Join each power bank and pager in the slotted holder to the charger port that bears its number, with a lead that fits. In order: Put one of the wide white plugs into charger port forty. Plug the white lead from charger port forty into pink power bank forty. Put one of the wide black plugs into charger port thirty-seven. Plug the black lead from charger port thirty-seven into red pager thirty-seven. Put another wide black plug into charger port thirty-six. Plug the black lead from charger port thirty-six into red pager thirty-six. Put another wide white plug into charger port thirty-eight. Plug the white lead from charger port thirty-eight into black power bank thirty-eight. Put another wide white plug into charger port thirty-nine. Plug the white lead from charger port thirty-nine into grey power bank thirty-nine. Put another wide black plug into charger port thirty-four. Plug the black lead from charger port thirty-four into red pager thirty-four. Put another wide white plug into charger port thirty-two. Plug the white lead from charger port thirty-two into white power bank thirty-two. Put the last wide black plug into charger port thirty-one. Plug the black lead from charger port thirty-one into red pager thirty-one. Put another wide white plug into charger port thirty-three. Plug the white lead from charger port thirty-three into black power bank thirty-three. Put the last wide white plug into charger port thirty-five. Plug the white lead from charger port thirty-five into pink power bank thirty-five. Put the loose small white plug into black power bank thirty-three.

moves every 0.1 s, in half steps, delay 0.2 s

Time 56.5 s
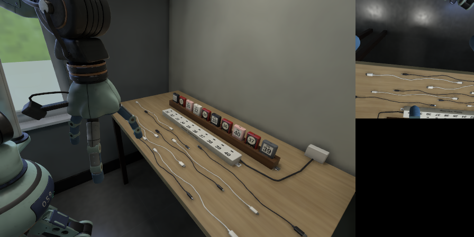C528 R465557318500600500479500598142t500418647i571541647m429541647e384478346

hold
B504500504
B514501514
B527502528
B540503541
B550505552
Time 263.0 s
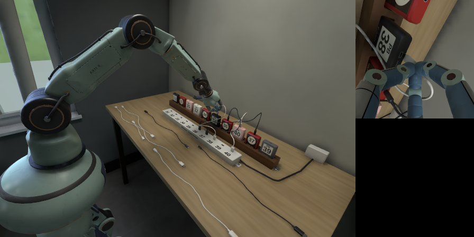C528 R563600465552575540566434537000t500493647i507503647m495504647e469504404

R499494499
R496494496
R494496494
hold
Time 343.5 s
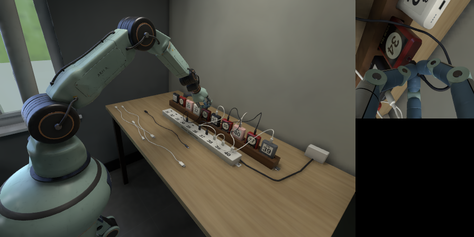C528 R551603481552577537562436545001t500496645i511504645m491504646e468505407

R500510500
R500512500
R500512500m524495485
Ri477494486
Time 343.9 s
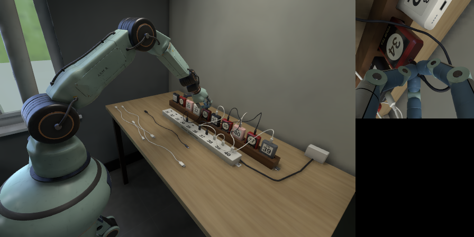C528 R551604481552577537562436545001t500496645i510505645m491504646e468506408

R500510503
R501510501
R503512497
R501512499
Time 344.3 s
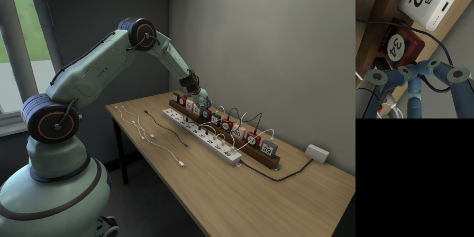C528 R551605481552577537562436545001t500497644i510505645m491505646e468506408

R500512503
hold
R503510500
Rm523494485
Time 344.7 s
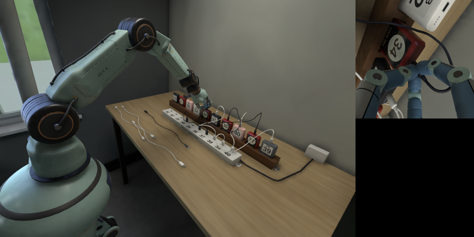C528 R550605481552577537562436545001t500497644i511505645m491505646e468506408

hold
hold
R500504500t500501500i488497494m512496494
R500500500t500499500i499500500m501500500
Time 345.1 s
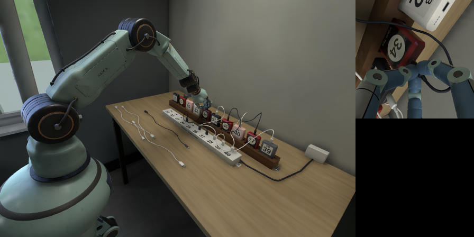C528 R551605481552577537562436545001t500497644i511505645m491505645e469506408

Rt500498500i502501500m498501500
Rt500496500i503502500m497502500
Rt500490501i505503500m496503500
R501498501t500490501i505504500m495503500
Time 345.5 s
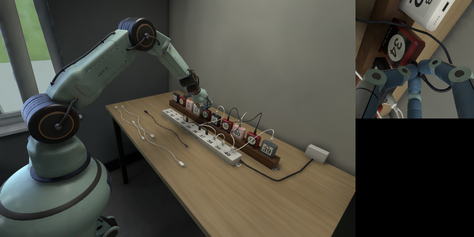C528 R551605481552577537562436545005t500496644i513506646m489506646e468506408

R501492501t500492502i502502501m498501501
R501486501t500496501i499500501
R503484503t500498501
R504484501
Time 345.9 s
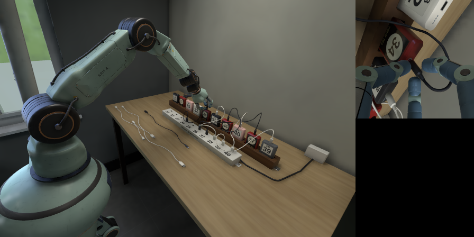C528 R551603481552577537562436546019t500484646i517509646m485509647e468505407

R503490500t500499500
hold
hold
hold
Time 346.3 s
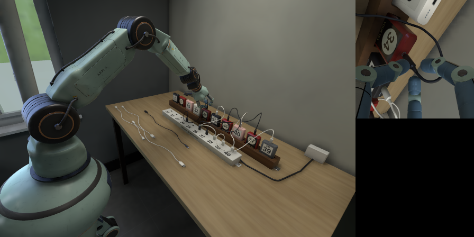C528 R551601482552577537562436546018t500483646i515508647m485508647e468505407

hold
R500502500t500504500i496498500m505497500
R500504500
Rt500504500i495498500m505497500
Rt500504500i495497500m505497500
Rt500504500i495497500m505497500
Rt500505500i495497499m505497499
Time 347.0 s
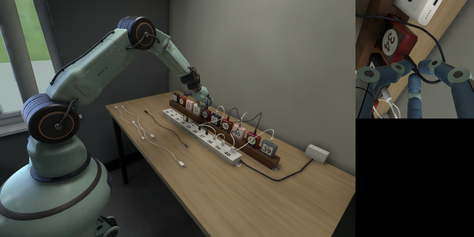C528 R551601482552577537562436546007t500488646i510506647m491505647e468505407

R500502500t500499500i494497499m506497499
R499504499i494496499m506496499
R496506499t500499499i496497499m502499499
R496508499t500508497i491495494m509495494
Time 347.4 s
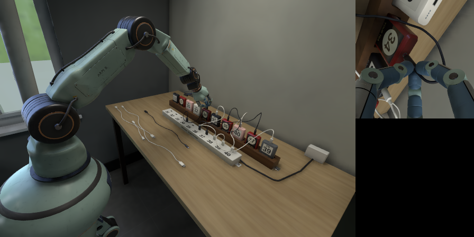C528 R551601482552577537562436545003t500488647i508505648m493504648e468505407

R497512497
R497514497
R497514497
R499516499
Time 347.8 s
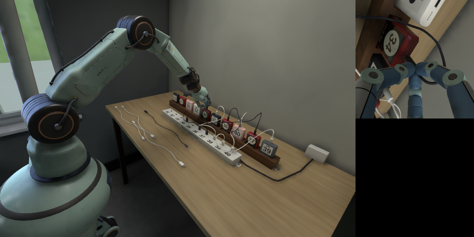C528 R550602481552577537562436545001t500492646i507506647m494505647e468504407

R500520500
R501524499
R500528497
R499524499
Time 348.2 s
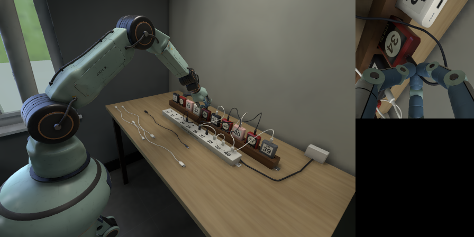C528 R550602481552576538562435545001t500493645i507507647m494506647e468505407

R499524499
R499522501
R500522503
R501522501
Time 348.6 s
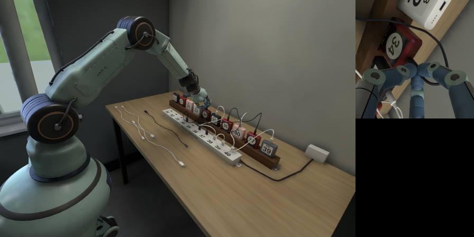C528 R550603481553576538561435545002t500494645i507509647m494508647e468505407

R500518500
R501514499
R501506499
R500498500
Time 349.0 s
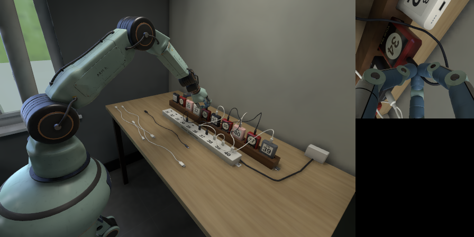C528 R550603481553576538562435545001t500494645i507508647m494508647e468505407

R500494500
R501494501
hold
Rt500506497i490494494m510494494
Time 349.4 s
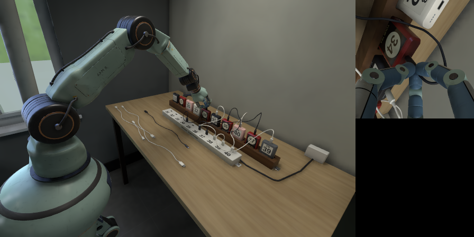C528 R550602481552577537562436546000t500492646i507505647m494504647e468505407

Rt500507497i489493494m511493494
R499502499t500508496i488493493m512492492
Ri487492492m513492492
Rt500509495i486492491m514491490
Rt500510495i485491490m515491490
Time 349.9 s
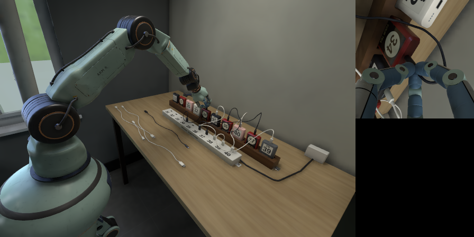C528 R550602481552577537562436546000t500492646i507505647m495504647e468505407

Rt500511494i484490489m516490488
Ri483490488m517490488
Rt500512493i482489487m518489487
Rt500513493i481489487m519488486
Ri480488486m520488485
R499502499t500514492i479488485m521487484
Ri478487484m522487483
Rt500515491i477486483m523486482
Rt500516491i476486482m524485481
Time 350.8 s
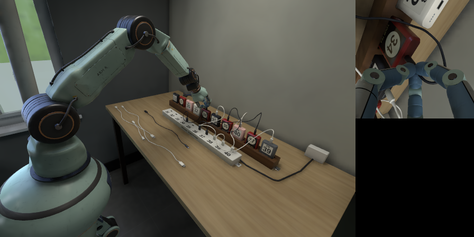C528 R550602481552577537562436545000t500493645i507505647m495504647e468504407

Rt500514492i479487484m521487483
Rt500505496i489493491m510493491
Rt500495501i501500498m497501498
Rt500491502i506503500m493503500
Rt500491502i507503500m492504500
Rt500492502i506503500m493504500
Rt500498500i502501500m497501500
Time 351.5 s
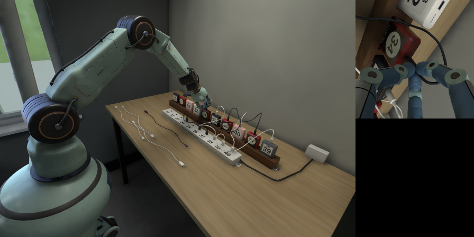C528 R550603481552577537562436546005t500490645i509506647m491505646e468504407

hold
Rt500502500i499499500m501499500
Rt500501500
R500498500m501500500
R497496497
R493490496
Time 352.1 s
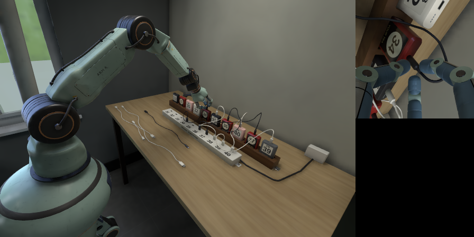C528 R550603481552577537562436546015t500485647i513508647m487507646e468504407

R487482490
R480470486
R473460482
R467448476500506506500
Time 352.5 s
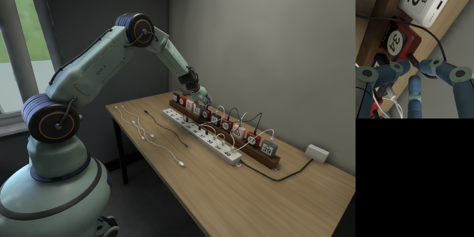C528 R549600480552577537562436546014t500485647i513507646m487508646e466502406

R460436469502514518500
R452432466504520527500
R447436465505522530500
R445442462505524532500
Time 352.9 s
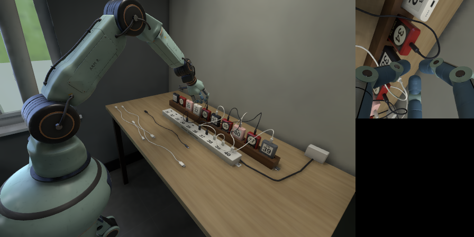C528 R542589475549580535568440542014t500485647i513507646m487508646e460492400

R444454459505524532500
R443466458506524531500
R442474457505524530500
R439482457503524531500
